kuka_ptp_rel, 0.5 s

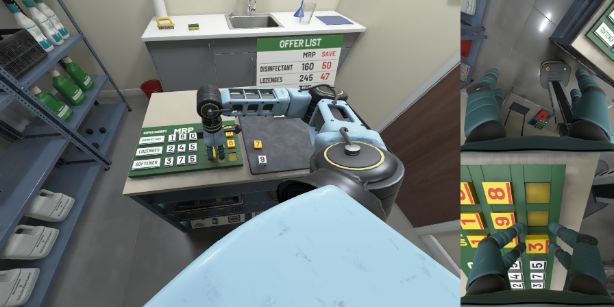R joints 62 61 -68 121 -103 95 90, 404 -225 60, 0 -1 -100, -84 54 0, 35, tips 19 -26 131, 19 25 131, -19 26 131, -19 -26 131. L joints 133 52 -116 94 -64 97 -52, 473 273 276, 0 0 -100, 0 -100 0, 112, tips 19 66 131, 19 -66 131, -19 -66 131, -19 66 131. Torso joints 718. Base. Head -40 54. Camera 110 -46 528, 44 -38 -81, -64 -77 0

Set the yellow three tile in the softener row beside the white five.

R: PTP_REL {A1 -0.18, A2 -0.06, A3 -0.05, A4 -0.02, A5 -0.14, A6 -0.25, A7 0.09}
R: GRIP(35.4)
R: SET_middle({middle_x 0.0, middle_y -0.9, middle_z 0.0})
R: SET_ring({ring_x 0.0, ring_y 1.5, ring_z 0.4})
L: PTP_REL {A1 -0.04, A2 0.01, A3 -0.02, A4 -0.06, A5 -0.02, A6 -0.01, A7 -0.08}
